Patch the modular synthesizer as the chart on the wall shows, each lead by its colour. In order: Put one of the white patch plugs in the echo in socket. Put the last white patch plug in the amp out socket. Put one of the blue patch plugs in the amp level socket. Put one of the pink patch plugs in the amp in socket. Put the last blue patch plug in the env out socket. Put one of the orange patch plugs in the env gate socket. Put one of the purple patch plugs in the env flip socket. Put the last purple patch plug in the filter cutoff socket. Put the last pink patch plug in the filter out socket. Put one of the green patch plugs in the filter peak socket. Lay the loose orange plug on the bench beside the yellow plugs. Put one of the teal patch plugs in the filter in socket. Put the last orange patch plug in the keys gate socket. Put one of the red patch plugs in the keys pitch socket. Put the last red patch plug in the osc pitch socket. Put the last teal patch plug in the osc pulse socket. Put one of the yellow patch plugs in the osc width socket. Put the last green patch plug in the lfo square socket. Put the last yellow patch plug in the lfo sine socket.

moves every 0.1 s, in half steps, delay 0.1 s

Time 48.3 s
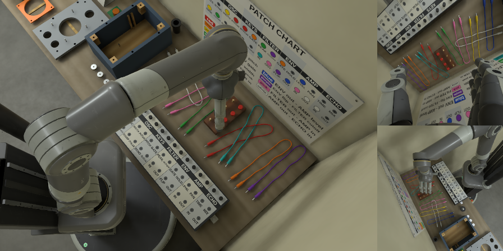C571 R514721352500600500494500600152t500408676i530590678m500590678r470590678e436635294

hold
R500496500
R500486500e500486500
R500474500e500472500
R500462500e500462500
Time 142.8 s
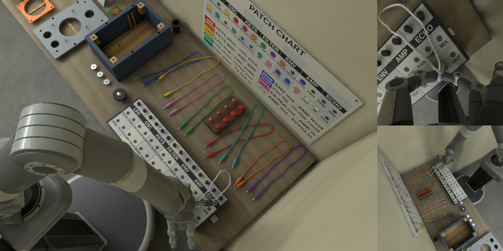C571 R489776274514599495493496400005t500483657i530622660m500511659r470621660e438619290

R497492503t500511494i500492506m500484491r500492506
R491486506i500492506m500484491r500492506
R488480509i500492506r500492505
R487472512t500510495i500492505m500483491r500492505
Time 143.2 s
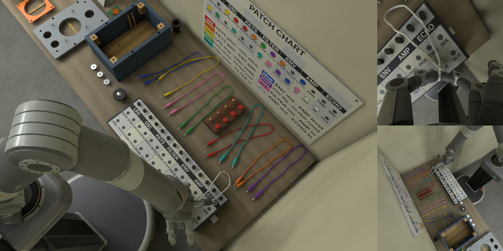C571 R488774274514599495492497400004t500484657i530612667m500511659r470612667e437617291

R486464514i500492505r500492505
R486460512r500492505
R490458508i500494503r500492505
R493470505
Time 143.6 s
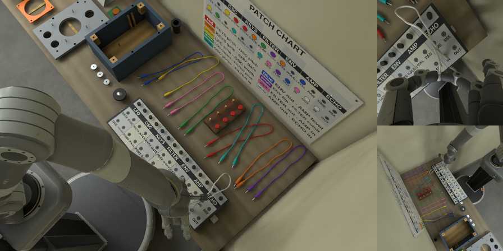C571 R485765277514599496493497400003t500484657i530604672m500511659r470602673e429612294

hold
Ri500496502r500499500
R502500499
hold
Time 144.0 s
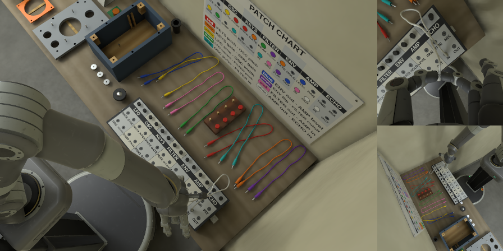C571 R485763278514599495493496400003t500484657i530599675m500511659r470597676e426610295

Rt500511494i500498501m500483490r500498500
R515488500502504495500t500516490m500476483
R536472503504512490500t500517489m500474482r500498501
R542462503504522479500t500518489i500499500m500473481
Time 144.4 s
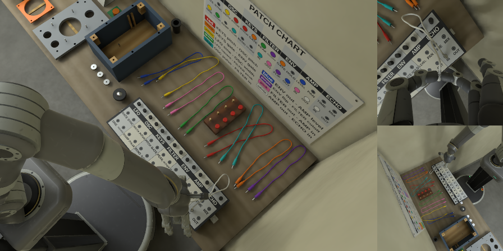C571 R487761278516599496490498401003t500484657i530597676m500511659r470595676e425610294

R543462504506534465500
R543464504504540457500i500499500
R545462506502540456500i500499500
R551460508497538456500
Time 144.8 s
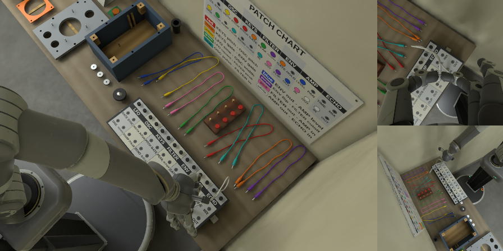C571 R497752278540591492465507407003t500485657i530595676m500511659r470595676e419606293

R553460509496538457500
R525476509490536463500
R482498509484534472500
R455510507480532478500
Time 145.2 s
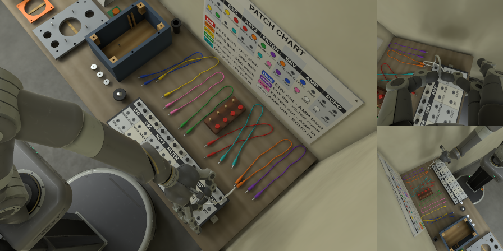C571 R505746280560576474444516419003t500485657i530594676m500511659r470595676e417606300

R441526504471530481500
R432542503462528485500
R441544504455528485500e521598640
R461540500454530482500e539612614
